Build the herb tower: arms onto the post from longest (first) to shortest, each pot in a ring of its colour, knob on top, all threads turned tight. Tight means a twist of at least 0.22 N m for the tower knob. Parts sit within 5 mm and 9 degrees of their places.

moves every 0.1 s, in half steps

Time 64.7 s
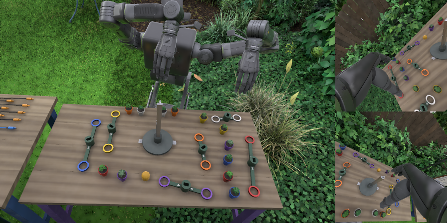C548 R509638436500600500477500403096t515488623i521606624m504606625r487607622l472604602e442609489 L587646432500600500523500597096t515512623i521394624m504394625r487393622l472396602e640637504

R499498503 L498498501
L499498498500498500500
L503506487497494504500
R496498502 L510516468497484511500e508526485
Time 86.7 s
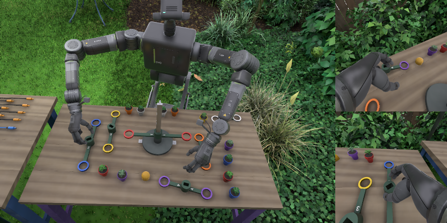C548 R411736411550585483467500406054t515513624i524581625m506582625r490540566l478539560e380675517 L539720374448585509516500599058t515490624i524417625m506417625r490460566l478460559e595633450

R500536500t500507500i500496500m500496500
R501520502t500499500i501500500m501500500
Rt500498500i500501500m500501500
hold
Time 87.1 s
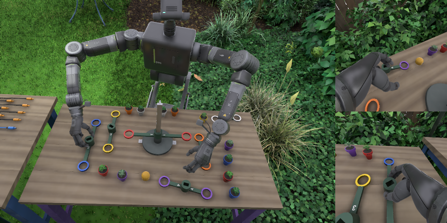C548 R411742411550585483467500406051t515515624i524580625m506580625r490540566l478539560e380677516 L539720374448585509516500599058t515490624i524417625m506417625r490460566l478460559e595633450

R501498502
hold
Rt500505500i500495500m500495500
R501498502
R501500502t500505500i500495500m500495500
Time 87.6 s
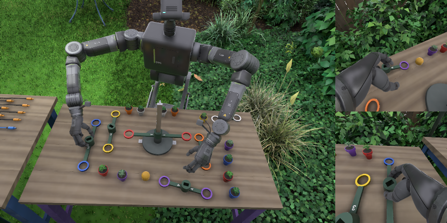C548 R411742411550585483467500406044t515517624i524576625m506576625r490540566l478539560e380678516 L539720374448585509516500599058t515490624i524417625m506417625r490460566l478460559e595633450

Rt500504500i500495500m500495500
Rt500504500i500495500m500495500
Rt500499500i500495500m500499500
Rt500505499i500498499m500498499
Rt501515497i499495499m500494498r500500498l501501498
Rt502524495i499492498m500490497r500500497
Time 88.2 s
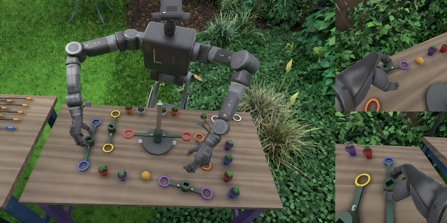C548 R411742411550585483467500406038t515519624i524573625m506573625r490540565l479539559e380678516 L539721374448585509516500599058t515490624i524417625m506417625r490460566l478460559e595633450

Rt502523494i499490498m500490497r500500497l501500497
R501486502t502523494i499488497m500488496r500500497l500500498e499490498
R501466502r500500497l500500498e496482502
R513442504500504500500r500500497l500500498
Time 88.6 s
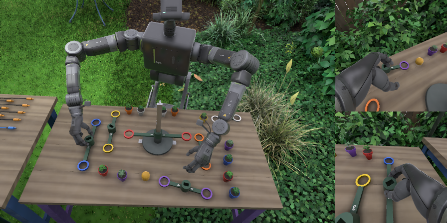C548 R411740411550585482467500406037t515521624i524572625m506573625r490540561l479540556e380676516 L539721373448585509516500599058t515490624i524417625m506417625r490460566l478460559e595633450

R534424509500506500500r500500497l501501498
R557414514500510500500
R572412517500512500500i498488498r500501498l500501498
R581412517500514500500
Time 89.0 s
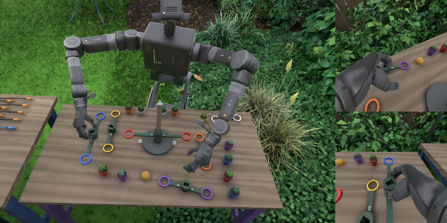C548 R420725413549585480462500408037t515521624i524572625m506573625r491540558l479541553e379670518 L539720374448585509516500599058t515490624i524417625m506417625r490460566l478460559e595633450

R583412518500514500500
R583412518500514500500m500488497r499501498l500501498
R584412520499516498500
R586412519499516498500e515466463
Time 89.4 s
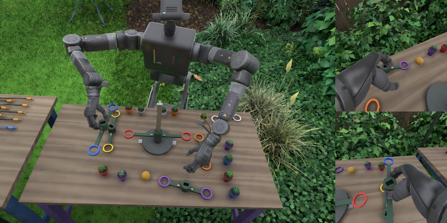C548 R435709416547585475453500412037t515521624i524572626m506573625r490542556l478542551e380666516 L539721374448585509516500599058t515490624i524417625m506417625r490460566l478460559e594633450

R584416520500516500500r500502499e523460452
R583416518500516500500e527452448
R586414519500516500500
R586416519502516499500
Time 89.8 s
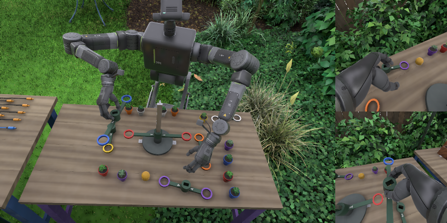C548 R451693419544585469443500418037t515521624i524572626m506573625r490543555l478542551e385657507 L539720374448585509516500599058t515490624i524417625m506417625r490460566l478460559e594633450

R586416519502516499500
R588418518500516500500
R587418516500514500500
R588418513500514500500
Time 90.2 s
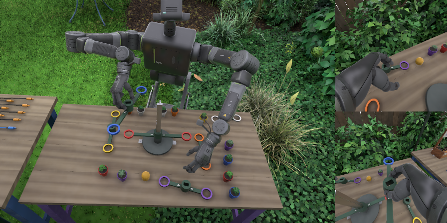C548 R468678422540585465435500424037t515521624i524572626m506573625r490543555l478542551e395646494 L539721373448585509516500599058t515490624i524417625m506417625r490460566l478460559e594633450

R589420511500514500500
R591424507500514500500
R594426503500514500500e597430457
R593434497500512500500e601440461
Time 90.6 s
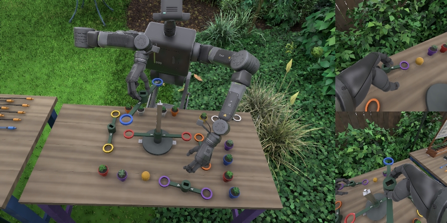C548 R485663423537585462428500431037t515521624i524572626m506573625r490543555l478542551e412634484 L539721373448585509516500599058t515490624i524417625m506417625r490460566l478460559e594633450

R589444490500510500500e601454464
R576464481500508500500e585472469
R553484477
R531496482
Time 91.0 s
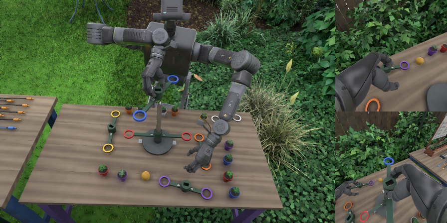C548 R500656420534585460424500435037t515521624i524572626m506573625r490543555l478542551e429626479 L539721373448585509516500599058t515490624i524417625m506417625r490460566l478460559e594633450

R513500491
R502498499
hold
hold
hold
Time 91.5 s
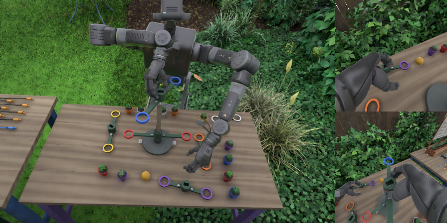C548 R502656418534585460424500435037t515521624i524572626m506573625r490543555l478542551e431627478 L539721374448585509516500599058t515490624i524417625m506417625r490460566l478460559e594633450

hold
hold
R496498505
hold
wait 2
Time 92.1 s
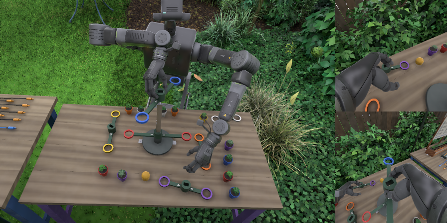C548 R502656418534585460424500435037t515521624i524572626m506573625r490543555l478542551e430627478 L539721373448585509516500599058t515490624i524417625m506417625r490460566l478460559e594633450

R499514503501500502500
R499532503502502504500
R499544503
R499542503
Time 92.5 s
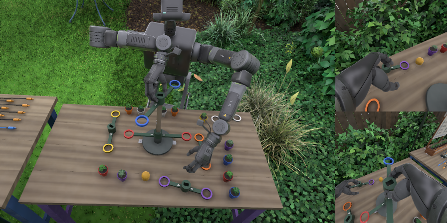C548 R502663418533586460423499436037t515521624i524572626m506573625r490543555l478542551e431628477 L539721373448585509516500599058t515490624i524417625m506417625r490460566l478460559e594633450

R499534503
R499524503
R499510503
hold
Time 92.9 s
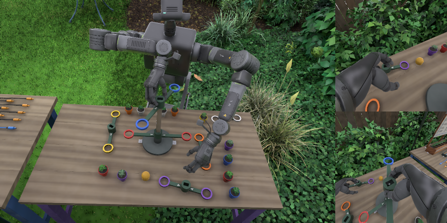C548 R502667418533586460423499436037t515521624i524572626m506573626r490543555l478542551e430631476 L539721373448585509516500599058t515490624i524417625m506417625r490460566l478460559e594633450

hold
R497498504
hold
R497506504
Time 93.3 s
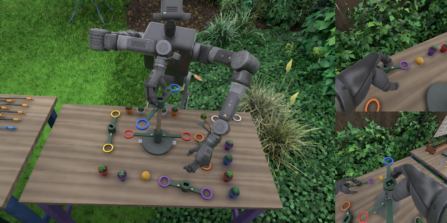C548 R502667418533586460423499436037t515521624i524572626m506573626r490543555l478542551e430631476 L539721373448585509516500599058t515490624i524417625m506417625r490460566l478460559e594633450

R499522503503500501500
R499546503
R499566503
R500580504
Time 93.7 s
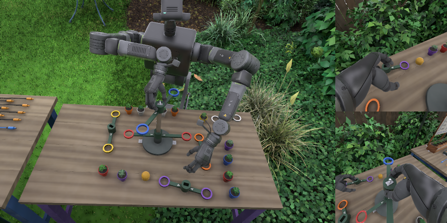C548 R502677418532586461423500436037t515521624i524573626m507573626r490543555l478542551e430634474 L539721373448585509516500599058t515490624i524417625m506417625r490460566l478460559e594633450

R498586505
R497590504
R497592504
R500592504
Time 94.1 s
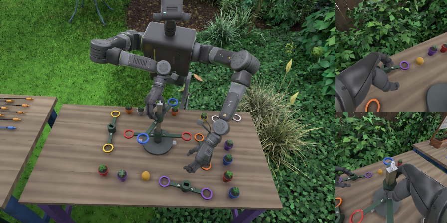C548 R502695418532586461424500436037t515521624i524573626m507573626r490543555l478542551e430643470 L539721373448585509516500599058t515490624i524417625m506417625r490460566l478460559e595633450

R500590504
R499588503
R499578503
R499564503
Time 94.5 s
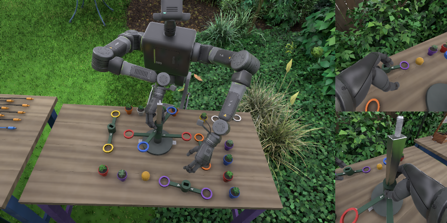C548 R502710418532586461423500436037t515521624i524573626m507573626r490543555l478542551e431652468 L539721373448585509516500599058t515490624i524417625m506417625r490460566l478460559e595633450

R499546503
R497526504
R497510504
hold
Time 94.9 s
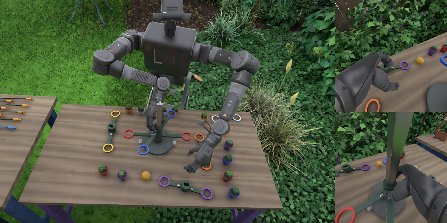C548 R502716418532586461423500436037t515521624i524573626m507573626r490543555l478542551e432656467 L539721373448585509516500599058t515490624i524417625m506417625r490460566l478460559e595633450

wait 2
R499498503t501511498i499493499m499494498
Rt499500500i500499500m500499500
Rt500499500i500501500m500501500
Rt500499500i500502500m500501500
Rt500498500i500502500m500502500
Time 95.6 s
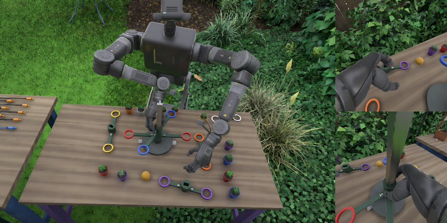C548 R502717418532586461423500436041t515519624i524575626m506575626r490543555l478542551e432656467 L539721373448585509516500599058t515490624i524417625m506417625r490460566l478460559e595633450

Rt500498500i500502500m500502500
Rt500492500i500507500m500508500r500498504l500499503
Rt500492500i500508500r500499503
Rm500505499r500498506l501498506
Ri500502499r500499504
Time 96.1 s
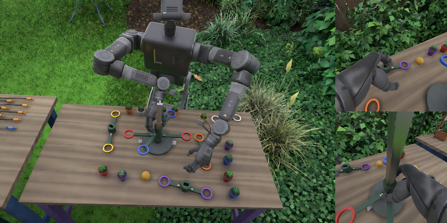C548 R502717418532587461423500436057t515511624i524583626m506583626r490541560l478540554e432656467 L539721373448585509516500599058t515490624i524417625m506417625r490460566l478460559e594633450

R493490508l500500503
R483478520500496500500r500500502l500500502
R462470535497492499500r500500502l500500502
R437474548496484497500r500500502
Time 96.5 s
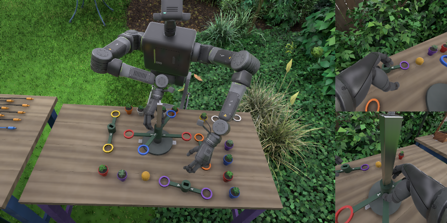C548 R499714421533586462425500434058t515510624i524583625m506583625r490541563l478540558e428654468 L539721373448585509516500599058t515490624i524417625m506417625r490460566l478460559e594633450

R412488548495480494500r500500502
R392506540495474494500l500499501
R382522529494472492500e359518606
R381530523494470492500
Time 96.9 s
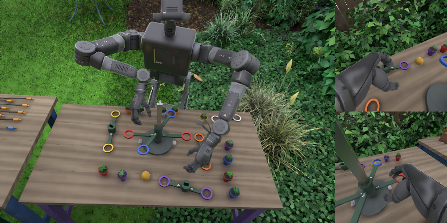C548 R481714428542583464436500423058t515510624i524583625m506583625r490541565l478539560e403655483 L539721374448585509516500599058t515490624i524417625m506417625r490460566l478460559e594633450

R384532519495470491500
R383534518496470493500
R381536514495472491500
R382538511495472491500
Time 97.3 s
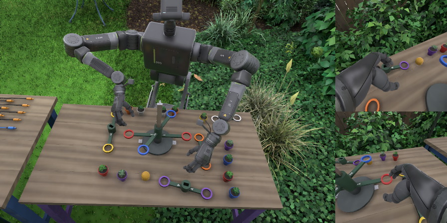C548 R459721431553580471452500412058t515510624i524584625m506583625r490541565l478539560e383661509 L539720374448585509516500599058t515490624i524417625m506417625r490460566l478460559e595633450

R389542512496474493500e459532613
R400542511496478493500e475528587
R420542510497484495500e486520557
R445538506
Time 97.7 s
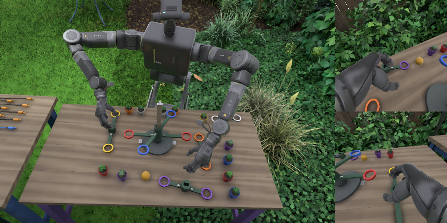C548 R439729434560577478466500406058t515510624i524584625m506583625r490541565l478539560e376666528 L539720374448585509516500599058t515490624i524417625m506417625r490460566l478460559e594633450

R472526503
R490514503
R498502501
hold
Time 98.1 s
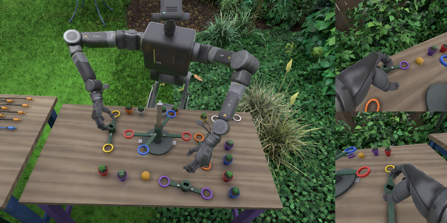C548 R436733434561576479467500406058t515510624i524584625m506583625r490541565l478539560e376667529 L539720374448585509516500599058t515490624i524417625m506417625r490460566l478460559e594633450

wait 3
R503496501
R504496500
hold
hold
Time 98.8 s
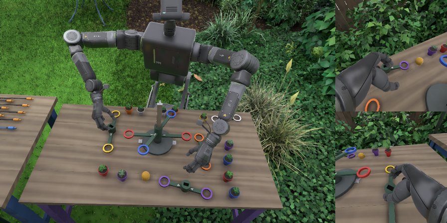C548 R436733433561576479467500406058t515510624i524584625m506583625r490541565l478539560e376667529 L539720374448585509516500599058t515490624i524417625m506417625r490460566l478460559e594633450

hold
R504518503t500503500i500497500m500497500
R504538503t500506500m500498500l501500499
R503546501t500502500l501500500
R500536500t500506500i499497501m500497500l500500499
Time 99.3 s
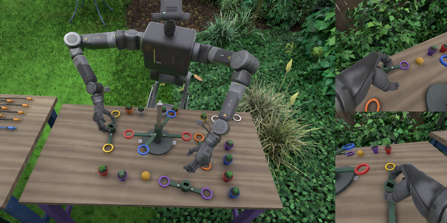C548 R436739434561577479467500406052t515514624i524581625m506581625r490541565l479539559e376671528 L539721374448585509516500599058t515490624i524417625m506417625r490460566l478460559e594633450

R501520502t500499500i500500501m500499500l500501500
Ri500501500
Rm500501500
hold
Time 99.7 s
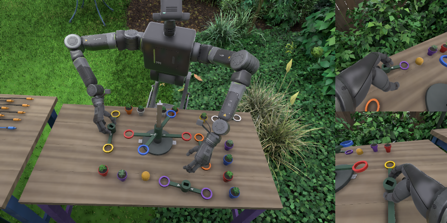C548 R436742434561577479467500406053t515513624i524581625m506581625r490541565l479540559e377673527 L539720374448585509516500599058t515490624i524417625m506417625r490460566l478460559e594633450

Rl500499500
Rt500505500i500495500m500495500
R500500500
Rt500505500i500495500m500495500
Rt500504500i500495500m500495500
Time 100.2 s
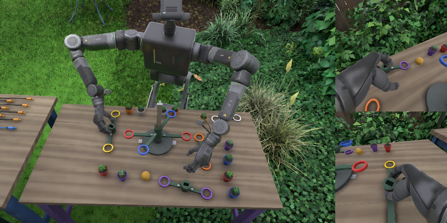C548 R436742433561577479467500406042t515518624i524576625m506575625r490541565l479539559e377673527 L539720374448585509516500599058t515490624i524417625m506417625r490460566l478460559e594633450

Rt500504500i500495500m500495500
Rt500499500i500495500m500501500
Rt500501500i500499500m500499500
Rt500510498i499497499m500495498r500500499l500501499
Rt501520496i499493498m500491497r500500497l501500497
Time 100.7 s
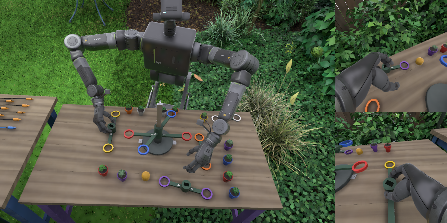C548 R436742433561577479467500406040t515518624i524572625m506573625r490541565l478539559e377673527 L539721374448585509516500599058t515490624i524417625m506417625r490460566l478460559e594633450

Rt502525494i499489498m500489497l501501497
R501486502t502523494r500500497
R501464502500498500500i499489498m499488497r500500497l501500498
R511438499500496500500l500500498
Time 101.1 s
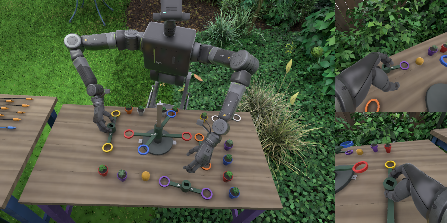C548 R436740433561577479467500406037t515521624i524572625m506573625r490541561l479540556e377671528 L539721373448585509516500599058t515490624i524417625m506417625r490460566l478460559e594633450

R529416496500492500500r500500497l500500498e503458492
R550402492500488500500
R562394489500484500500r500501497l500501498
R565394487498482501500
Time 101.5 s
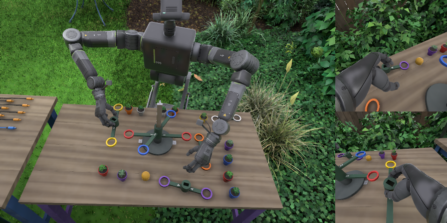C548 R444723432562576483474500404036t515521624i524571625m506573625r491541558l479540553e377662525 L539720374448585509516500599058t515490624i524417625m506417625r490460566l478460559e594633450

R565396487500480500500
R565394487500480500500r499501499l500501498e521434462 Le499502498
R567394486500482500500e524434463
R570392487500480500500e525442462
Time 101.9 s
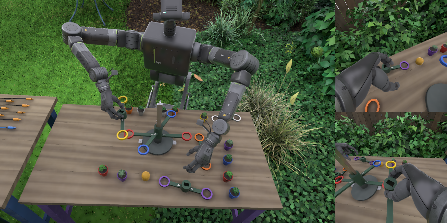C548 R456703429564577491486500401036t515521624i524571625m506573625r490542557l478541551e381650519 L539720374448585509516500599058t515490624i524417625m506417625r490460566l478460559e595633450

R570396487500480500500e529448460
R570396487500480500500
R571398486500480500500
R573400485499482498500
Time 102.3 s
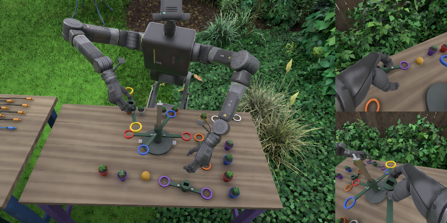C548 R470683427564577500499500400036t515521624i524571625m506573625r490542557l478541551e387641511 L539721374448585509516500599058t515490624i524417625m506417625r490460566l478460559e595633450

R574400482499482498500
R578404480500482500500
R581408478500482500500e557462441
R586418476500484500500
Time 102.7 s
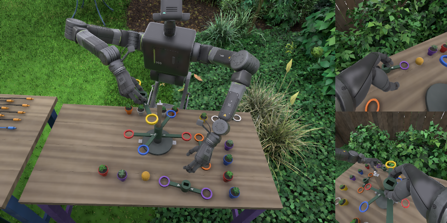C548 R484665423563577508512500401036t515521624i524571625m506573625r490542557l478541551e396635501 L539721374448585509516500599058t515490624i524417625m506417625r490460566l478460559e595633450

R587432473499486498500
R578456473499490498500
R562480477
R539494484
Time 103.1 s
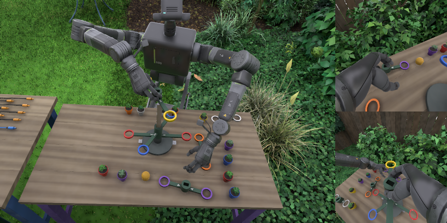C548 R500656418563577512519500402036t515521624i524571625m505573625r490542557l478541551e407630491 L539721373448585509516500599058t515490624i524417625m506417625r490460566l478460559e595633450

hold
R503498501t500522495i498489497m501488496r500501499
hold
hold
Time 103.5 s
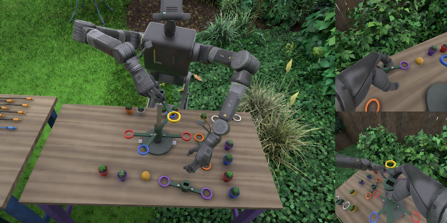C548 R502656417563576512519500402036t515521624i524571625m506573625r490543556l478541551e409630489 L539721374448585509516500599058t515490624i524417625m506417625r490460566l478460559e595633450

hold
hold
R496498505
hold
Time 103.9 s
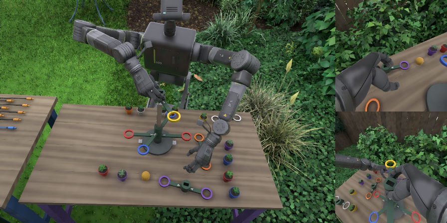C548 R502656417563576512519500402036t514520624i524570625m507573625r490543556l478541551e409630489 L539721373448585509516500599058t515490624i524417625m506417625r490460566l478460559e595633450

hold
Rt503523494
hold
hold
